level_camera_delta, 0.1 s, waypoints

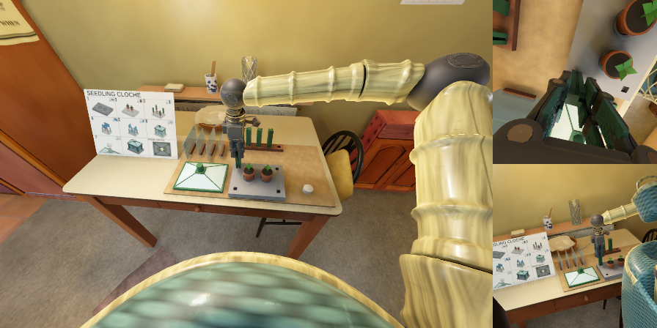R -35 438 498, 0 100 1, -9 1 -100, 21. Camera 1321, 0 72 70, 100 0 0

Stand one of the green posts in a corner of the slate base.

R500506500498499499479
